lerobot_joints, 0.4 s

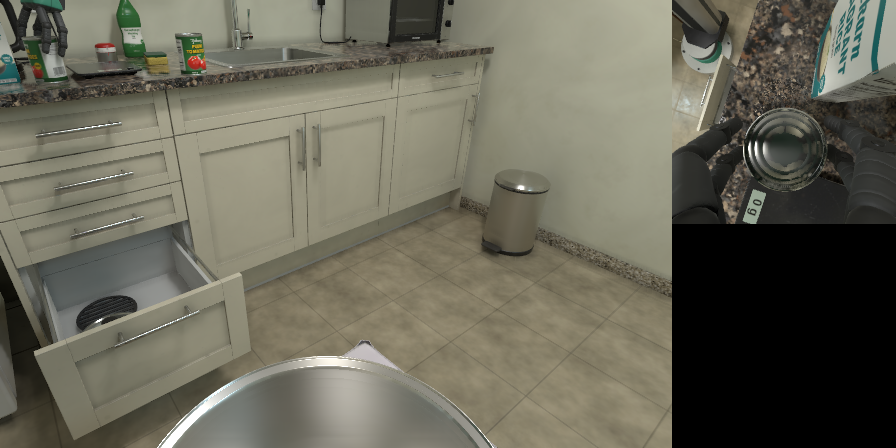R joints -69 233 275 12 -101 -40, 345 898 994, -26 -9 -96, -34 94 0, 91, tips 18 -54 147, 18 53 147, -18 53 147, -18 -53 147. Torso joints 900. Camera 227 -479 1119, 54 69 -48, 79 -62 1
{"j1.pos": -68.6, "j2.pos": 233.3, "j3.pos": 275.0, "j4.pos": 12.4, "j5.pos": -100.5, "j6.pos": -40.4, "grip.pos": 72, "thumb_x.pos": 18.4, "thumb_y.pos": -53.8, "thumb_z.pos": 146.8, "index_x.pos": 18.4, "index_y.pos": 53.0, "index_z.pos": 147.0, "middle_x.pos": -18.4, "middle_y.pos": 53.0, "middle_z.pos": 147.0, "ring_x.pos": -18.4, "ring_y.pos": -53.0, "ring_z.pos": 147.0, "t1.pos": 900.5}

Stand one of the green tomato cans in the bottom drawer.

{"j1.pos": -68.7, "j2.pos": 234.1, "j3.pos": 275.8, "j4.pos": 12.4, "j5.pos": -100.5, "j6.pos": -40.3, "grip.pos": 52, "thumb_x.pos": 18.4, "thumb_y.pos": -43.1, "thumb_z.pos": 146.8, "index_x.pos": 18.4, "index_y.pos": 36.8, "index_z.pos": 146.8, "middle_x.pos": -18.4, "middle_y.pos": 36.8, "middle_z.pos": 146.8, "ring_x.pos": -18.4, "ring_y.pos": -36.8, "ring_z.pos": 146.8, "t1.pos": 900.5}
